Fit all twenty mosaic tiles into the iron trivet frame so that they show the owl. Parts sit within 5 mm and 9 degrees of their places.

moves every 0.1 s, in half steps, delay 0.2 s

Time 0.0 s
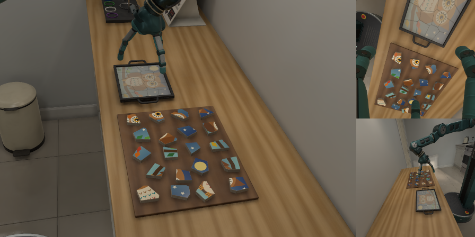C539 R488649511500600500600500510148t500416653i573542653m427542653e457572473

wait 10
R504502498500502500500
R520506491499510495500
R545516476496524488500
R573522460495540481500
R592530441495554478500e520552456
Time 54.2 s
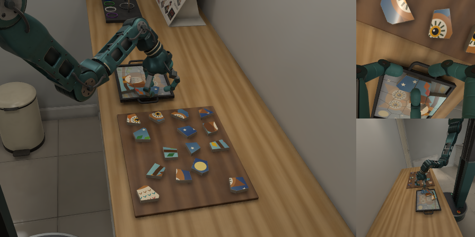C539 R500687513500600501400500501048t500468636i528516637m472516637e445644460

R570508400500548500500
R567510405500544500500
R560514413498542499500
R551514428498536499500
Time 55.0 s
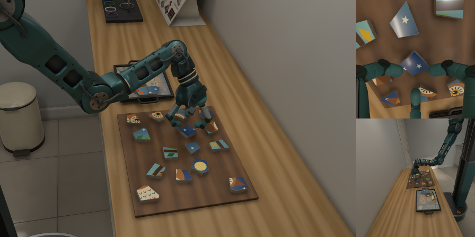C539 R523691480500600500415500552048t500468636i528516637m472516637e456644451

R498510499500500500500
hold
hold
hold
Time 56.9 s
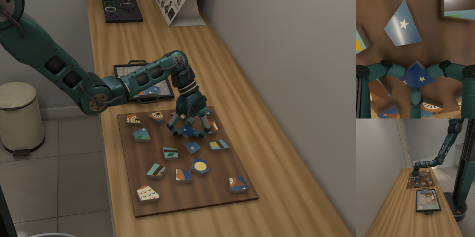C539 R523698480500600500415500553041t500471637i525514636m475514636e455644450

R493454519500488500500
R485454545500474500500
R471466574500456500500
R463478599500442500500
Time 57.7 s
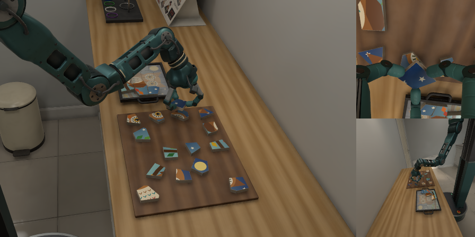C539 R514687504500600499400500506041t500471637i525514636m475514636e452643457

R462510601502442501500
R470512585503454499500
R479514562503466499500
R486516538502480501500
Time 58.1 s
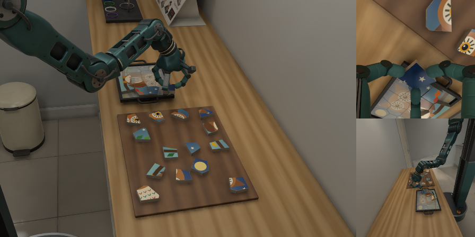C539 R505688528500600499409500460041t500471637i525514636m475514636e451637468

R493514515502492501500
R499512502
hold
R501504498
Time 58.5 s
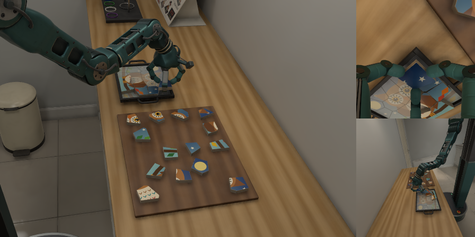C539 R503692533500600500413500451041t500471637i525514636m475514636e450636470

hold
R500500500
hold
hold
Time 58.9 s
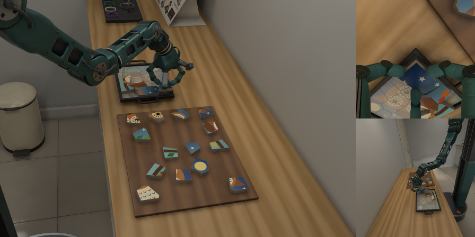C539 R503692533500600500413500451041t500471637i525514636m475514636e450636470

R500502500500498500500
R500508500500496500500
R500512500
R498512499
R497508501
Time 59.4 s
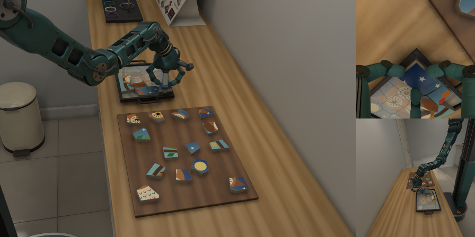C539 R503693533500600500413500450041t500471637i525514636m475514636e451636470

R496506502t500510494i489493494m511494494
R497506501503498502500
R500504500508498507500
R502504497506500509500
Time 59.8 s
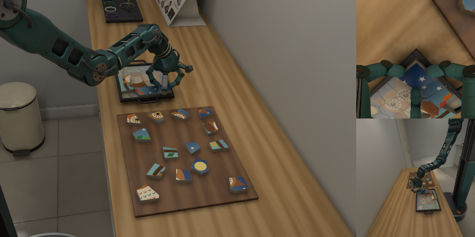C539 R502695534499600501414500449041t500471637i525514636m475514636e450636470

R504502498505500508500t500507496i492495496m508495496
R503502499504500505500t500503499i497498499m503498499
R500502500t500499500i501500500m499500500
Rt500498500i501501500m499501500
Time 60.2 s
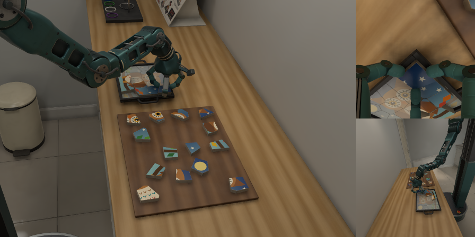C539 R503696533494600505414497449041t500471637i525514636m475514636e452636468

R500500500t500497500i502501500m498501500
Rt500497500i503502500
Rm498501500
hold
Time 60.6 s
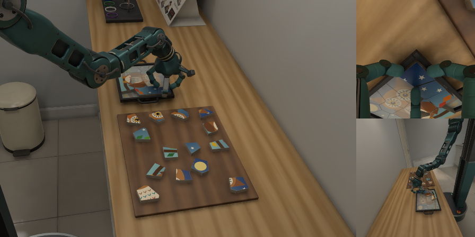C539 R502696533494600505414497449044t500469637i526515636m474515636e452636468

hold
hold
R500490500
R500478500502502501500
R504466500508512510500
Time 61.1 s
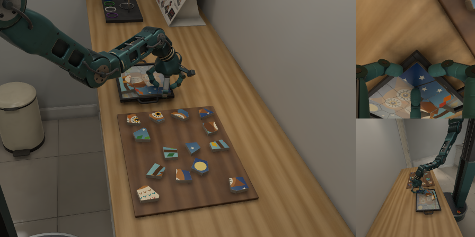C539 R503695533494600505414497449048t500468637i528516636m472516636e452636468

R510462499515526521500t500502500i498499500m501499500
R518462497523544535500t500502499i497498499m503498499
R521468496528560547500t500502500i498499500m501499500
R522470495529572557500t500502499i497498499m503498499
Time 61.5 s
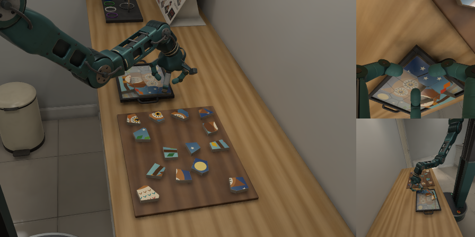C539 R504688534482597518407489465045t500469637i527515636m473516636e456635467

R519472493526578561500t500500501i500500501m500500501
R516476489522582560500t500499500
R513478487518584560500
R509484485512586557500
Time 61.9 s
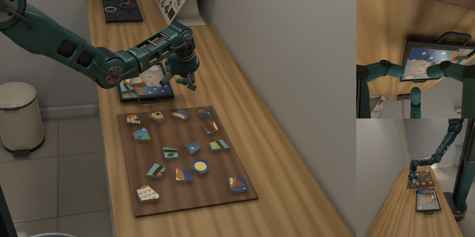C539 R508682533463578551414451512043t500470637i525515636m474515636e464633462

R509486482508588556500
R505488480506590555500t500501500
R503488480503590553500
R498494476499590551500
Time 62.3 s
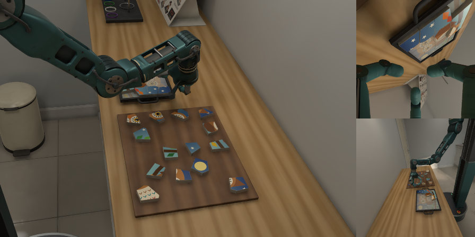C539 R510678530477560577462422549044t500469636i526515637m474515637e464637456

R497498475498590550500
R495504474497590547500
R493506473495590546500
R490506470494588545500
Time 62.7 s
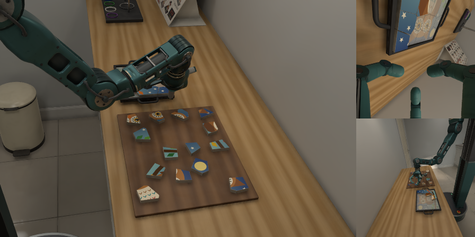C539 R510677526505558581520420556043t500470636i526515637m474515637e459642452

R490506470494586545500
R489508468492588544500
R489510465492588544500
R483514462491588546500
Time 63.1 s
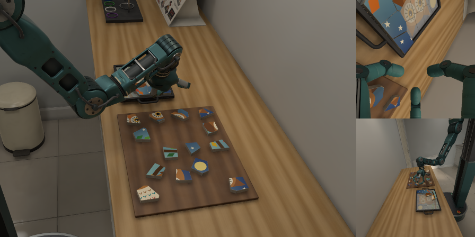C539 R509679518535570562577441523043t500470636i526515637m474515637e452647448

R481516458489588549500
R480520455487588553500
R480524453487588556500
R478526452486582554500
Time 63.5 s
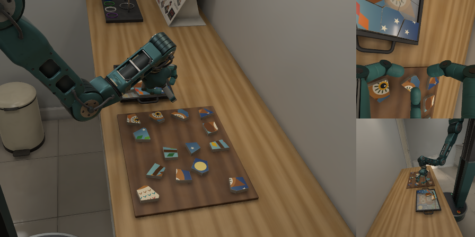C539 R505683509537588530591471470043t500470636i526515637m474515637e450648447

R477528453483576555500
R480526460484562549500
R482524468486548538500
R489522479491528523500
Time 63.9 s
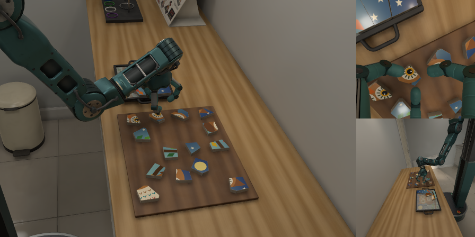C539 R500689499510599505568497427043t500470636i526515637m474515637e453646447

R495520492
R499516497499502502500
R500510500
hold
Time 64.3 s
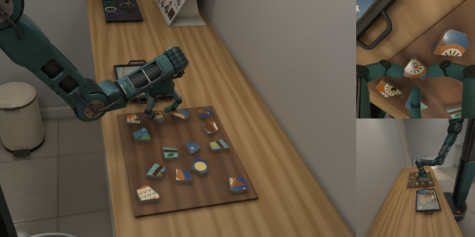C539 R498693496500600500559500419043t500470636i526515637m474515637e454646446

hold
hold
R498510499
R498520499t500501500i499499500m501499500
R498522499
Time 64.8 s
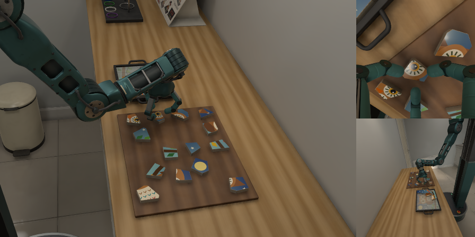C539 R498693496500600500559500419043t500470636i526515637m474515637e454646446

R500518500t500503500i497498500m503498500
R500512500t500505500i495497500m505497500
R501506498
Rt500504500i495497500m505497500
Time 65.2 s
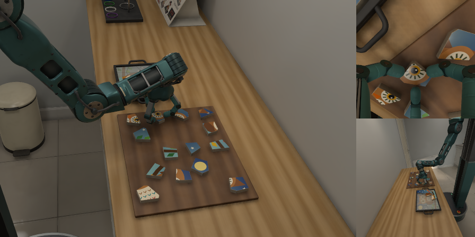C539 R498698496500600500559500419039t500472636i524514637m476514637e453647446

R500502500t500500499i497498498m503498498
Rt500502498i495497496m505497496
Ri494497496m506497496
R500500500t500503498i493496496m507496496
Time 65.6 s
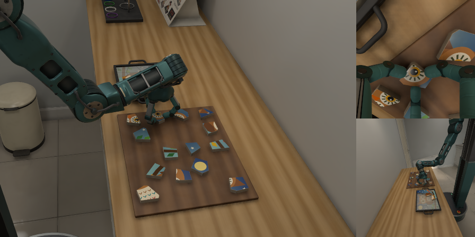C539 R498698496500600500559500419035t500474636i522513637m478513637e453647446

R500492500
R500480500t500504498i492495495m508495495
R499462509500502500500i491495495m509495495
R497452524500506500500t500505497i490494494
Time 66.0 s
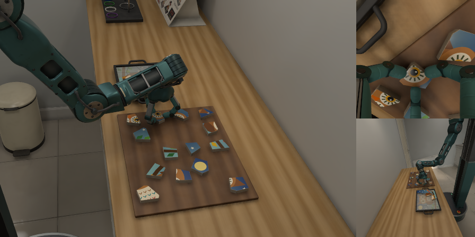C539 R498697496500600500559500419035t500474636i522513637m478513637e453647446

R491458553500512500500m510494494
R486472585500520500500t500506497i489494493m511494493
R482482606500526500500i488493493m512493493
R481488617500530500500t500507497
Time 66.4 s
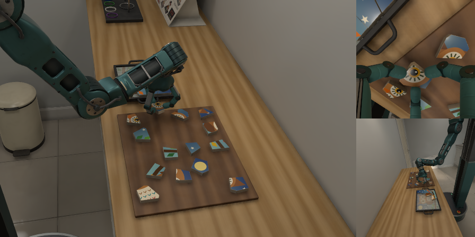C539 R497689503500600500554500416035t500474636i522513637m478513637e455644451

R481496617502532501500
R481502612503532499500
R483508602501528498500
R486512585501524498500
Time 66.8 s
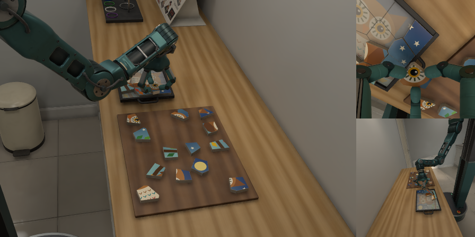C539 R492687528499600499534500406034t500474636i522513637m478513637e455637464

R491514560503518499500
R495514535503512499500
R500514516
R500510504
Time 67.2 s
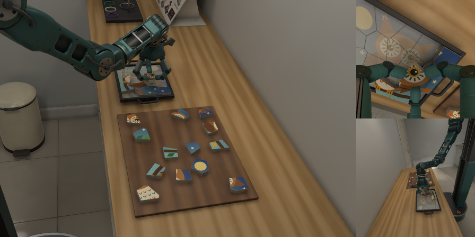C539 R489689544499600500519500402034t500474636i522513637m478513637e454631473

R501506498
R501504498
hold
R500500500
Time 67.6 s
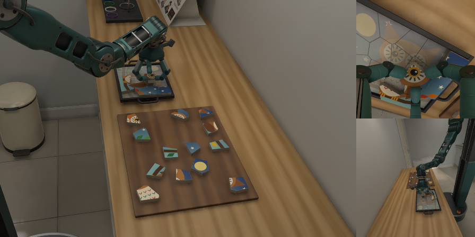C539 R489692545500600500517500401034t500474636i522513637m478513637e454631473

hold
hold
R501504498
R501510498
R500512500
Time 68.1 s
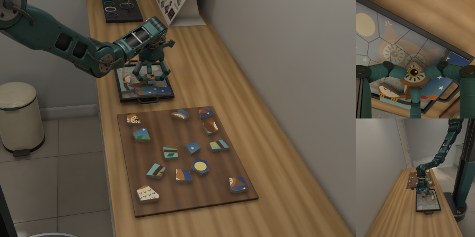C539 R489692545500600500517500401034t500474636i522513637m478513637e454631473

R500512500
R498510499
R498508499
R499506497
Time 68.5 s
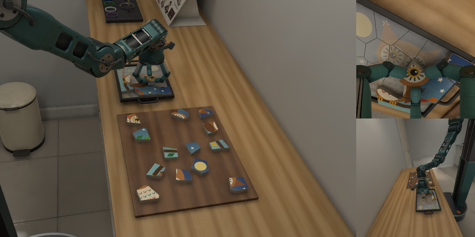C539 R489694545500600500517500401034t500474636i522513637m478513637e454631473

R499504497t500505497i490495494m509495494
Rt500502499i497498498m503498498
Rt500499500i501500500m499500500
Rt500498500i501501500m499501500
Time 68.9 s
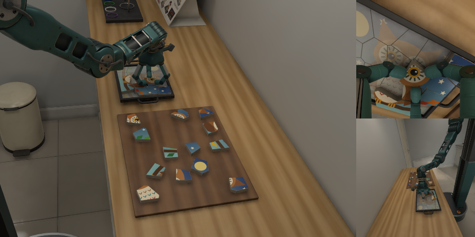C539 R489696544500600500517500401035t500474636i522513637m478513637e454631473

Rt500497500i502501500m498501500
Rt500496500i504502500m496502500
hold
hold
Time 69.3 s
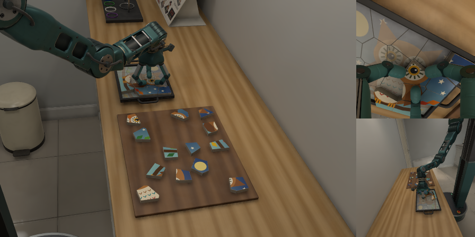C539 R489696544500600500517500401038t500472636i523513637m477514637e454631473

hold
Rt500500501
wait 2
R500490500
R502478497
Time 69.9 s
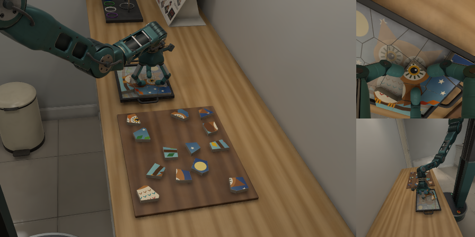C539 R489696544500600500517500401044t500470637i526515637m474515637e454631473

R510472480500504500500
R522472460500506500500t500498500i502501500m498501500
R537478431500512500500t500496502i503502502m497502502
R552484410500516500500
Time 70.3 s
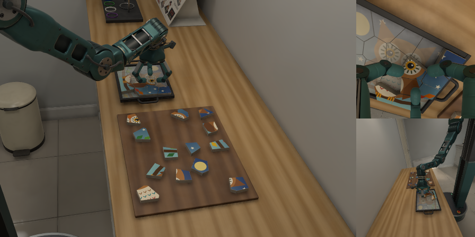C539 R491690540500600500515500401044t500470637i526515637m473515637e454634470

R560490394499520502500
R564492387499520502500
R565494385498522499500
R564494387498524499500
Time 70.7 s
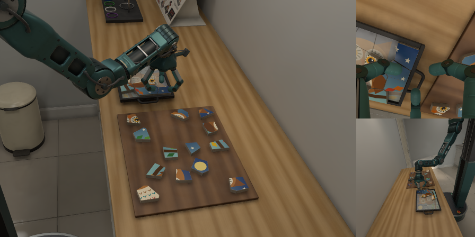C539 R504688519499600501502501400051t500466639i529517639m471517638e456641457

R564496387498524499500
R564498387497524501500
R566498388497524501500
R566500388500526500500
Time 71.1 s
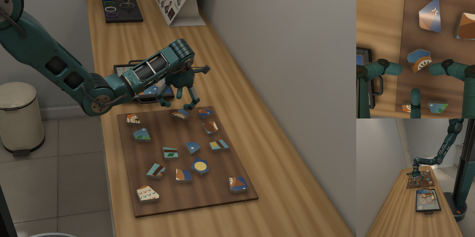C539 R518687495500600500484500401051t500466639i529517639m471517638e459644446

R564502387500526500500
R564504387498524499500
R565504385498524499500
R564504387498524499500
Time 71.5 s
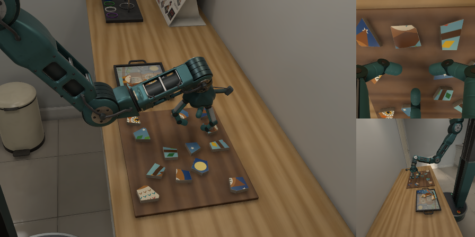C539 R532687472500600501466500406051t500466639i529517639m471517638e464643436

R564506387498524499500
R566508388500522500500
R564510391500520500500
R560510398498520499500
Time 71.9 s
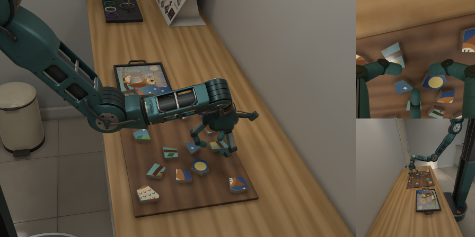C539 R546688448499600501450500413051t500466639i529517639m471517638e472639427

R548510412498516499500
R536510433498512499500
R521514461
R508516486
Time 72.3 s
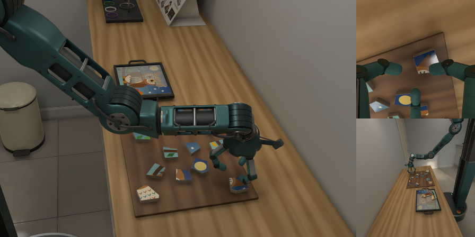C539 R557691429499600500440500420051t500466639i529517639m471517638e481631419

R501514498
R501508503
hold
R500500500
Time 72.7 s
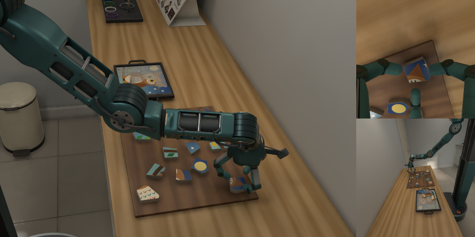C539 R558693427500600500440500420051t500466639i529517639m471517638e482629418

hold
hold
R500512500
R500522500500502500500
R500522500
